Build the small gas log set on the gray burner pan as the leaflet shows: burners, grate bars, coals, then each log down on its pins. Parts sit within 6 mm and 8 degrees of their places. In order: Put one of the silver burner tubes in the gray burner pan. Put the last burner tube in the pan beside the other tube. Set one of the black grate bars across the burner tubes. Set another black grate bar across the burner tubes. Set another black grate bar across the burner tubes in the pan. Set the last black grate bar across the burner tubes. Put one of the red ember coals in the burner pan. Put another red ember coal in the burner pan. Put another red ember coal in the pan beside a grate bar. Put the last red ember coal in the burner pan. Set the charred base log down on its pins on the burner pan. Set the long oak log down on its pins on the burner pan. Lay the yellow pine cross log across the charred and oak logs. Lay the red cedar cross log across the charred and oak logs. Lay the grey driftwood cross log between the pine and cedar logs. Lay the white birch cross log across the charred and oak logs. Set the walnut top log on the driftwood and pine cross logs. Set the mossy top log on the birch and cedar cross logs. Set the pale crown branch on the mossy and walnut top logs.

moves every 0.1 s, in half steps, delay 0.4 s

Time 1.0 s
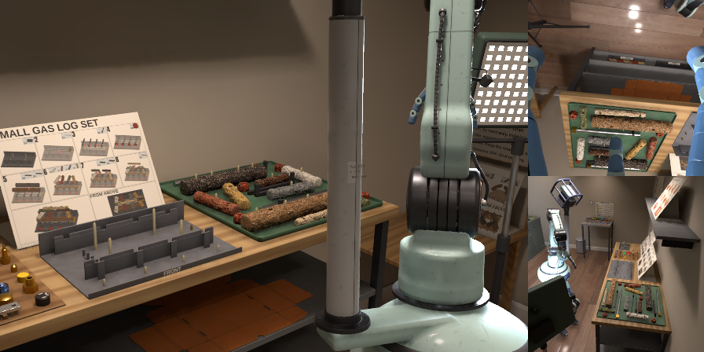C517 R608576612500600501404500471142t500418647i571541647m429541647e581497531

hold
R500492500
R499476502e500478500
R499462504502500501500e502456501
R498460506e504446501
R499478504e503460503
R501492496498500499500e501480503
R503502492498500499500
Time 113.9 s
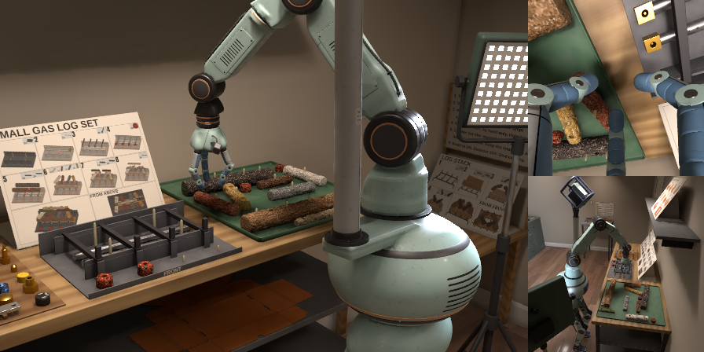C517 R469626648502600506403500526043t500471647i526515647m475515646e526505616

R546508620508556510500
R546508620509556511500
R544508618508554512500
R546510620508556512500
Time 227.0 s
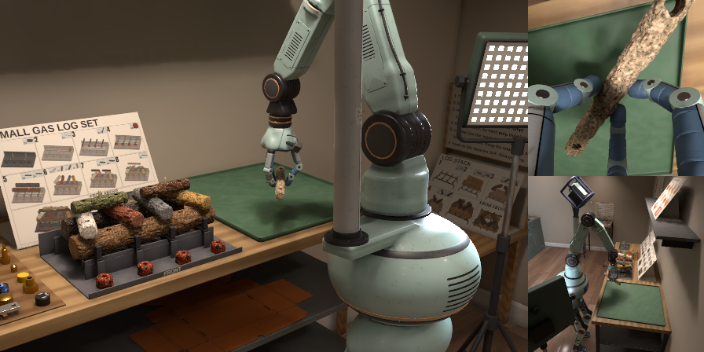C517 R510624648500600501400500497027t500475646i516512644m484512645e550493613

R402470444500424500500
R401472443500424500500
R402474444501424501500
R401476445501424501500
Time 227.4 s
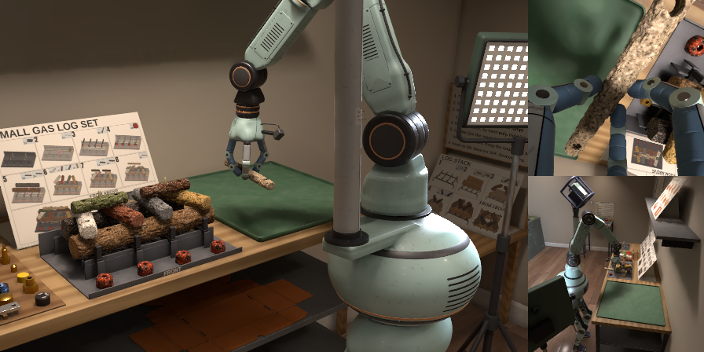C517 R489616635499600502419501442027t500475646i516512644m484512645e546492607

R404478445500424500500
R404480445500424500500
R402482444501424501500
R407488445503426500500
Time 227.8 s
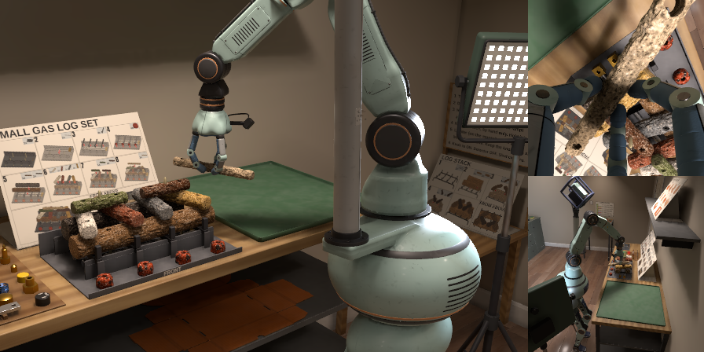C517 R468610623498600503464502407027t500475646i516512644m484512645e537495603

R410492448503428500500
R420500454501438501500
R434508462501448501500
R456514474500464500500
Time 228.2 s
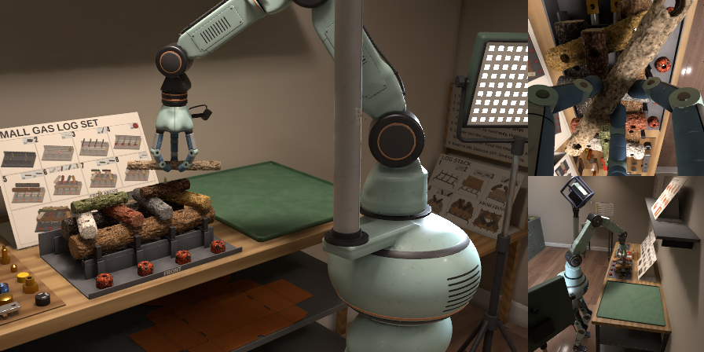C517 R449606613497600503513504401027t500475646i516512644m484512645e526501600

R474518484500478500500
R488516492501490501500
hold
R500502500
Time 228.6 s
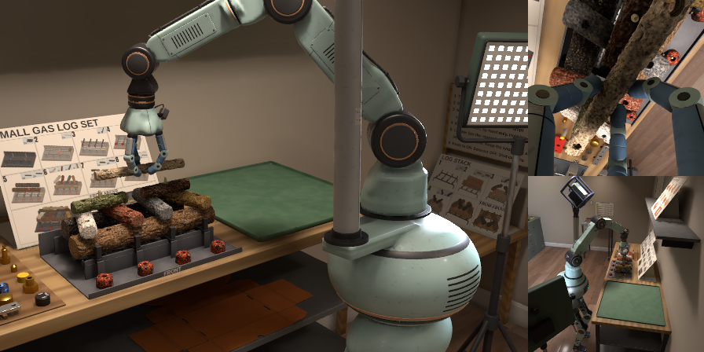C517 R432606602497600504557505418027t500475646i516512644m484512645e514509596

hold
hold
R499502501499502501500
R499504504497502500500
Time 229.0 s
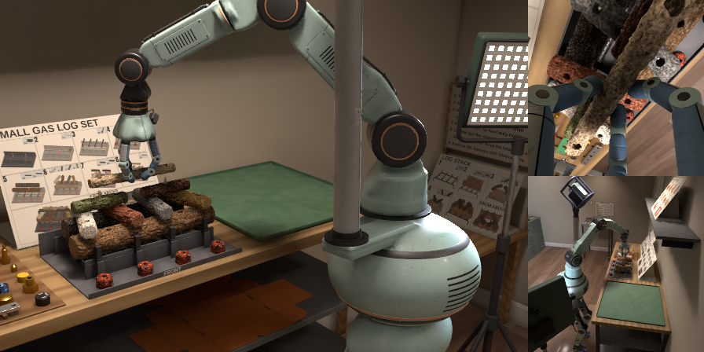C517 R428608600496600504565506425027t500475646i516512644m484512645e510512595

R499510504497502500500
R499518501
R500524500
R500526500
R500524500
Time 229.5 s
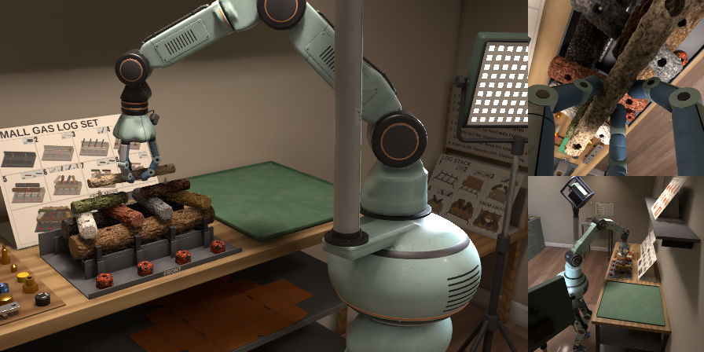C517 R428609601496600503565505424027t500475646i516512644m484512645e510512595

R500516500
R500508500
hold
hold
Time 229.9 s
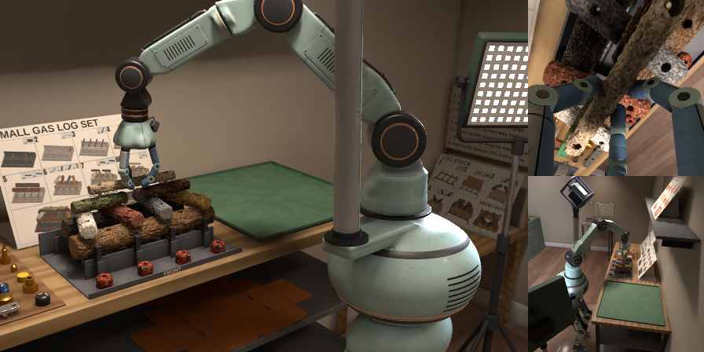C517 R428614601496600503564505424027t500475646i516512644m484512645e509514596

Rt500505499i498497499m502497499
R500504500t500499500i500499500m500500501
R500502500t500498500i502501500m498501500
R500498500t500496500i504502500m496502500
R500484500t500490500i512505501m488505501
R501468501t500477500i524511502m476511502
R507454507500502500500t500474500i527513502m473513502
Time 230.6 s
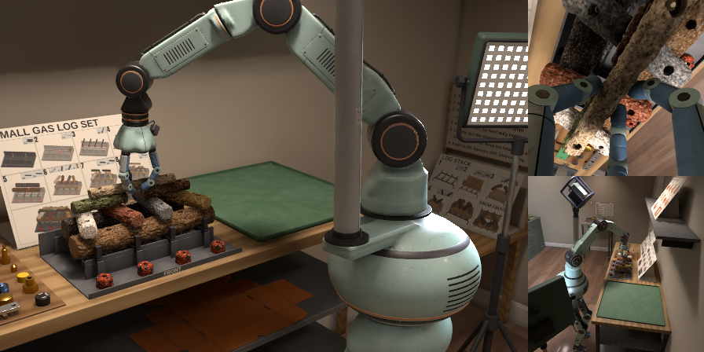C517 R428615601495600503564505424027t500475647i515513644m484513645e508514596

R519444517500506500500i521511501
R543444539499512499500i512506500m488506499
R567450563499518499500t500498500m495502500
R580462575499522499500
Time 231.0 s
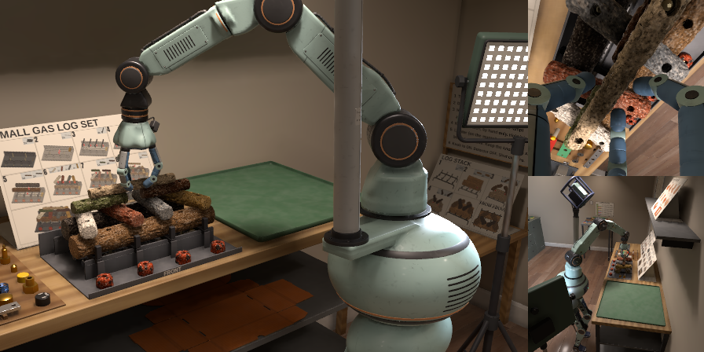C517 R428612601496600503564505424050t500464647i526517645m474517646e509513596

R589470583499526499500m499500500
R591478585498526496500
R592482583498526496500
R592488583500526497500
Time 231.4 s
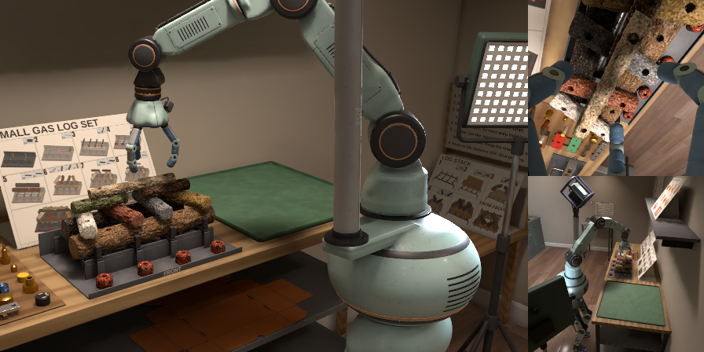C517 R436601609496600502558504418092t500445647i546527646m454527646e519505599

R591494585500526497500
R591498585500526497500
R591502585500526497500
R588510582498524496500
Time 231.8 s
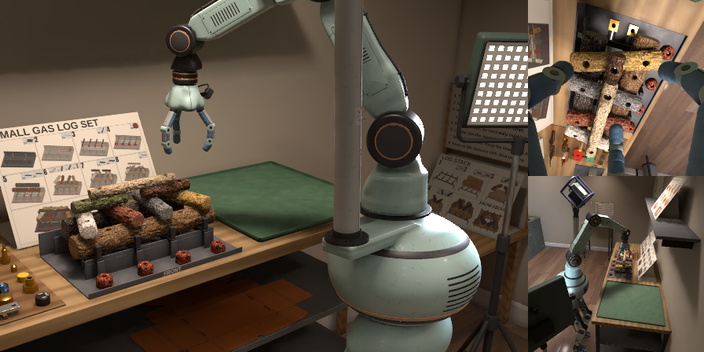C517 R456595627497600501541502409093t500445647i547527646m453527647e534497604

R583518578498524496500
R567524563500520497500
R551528548501514499500
R531530528501508499500
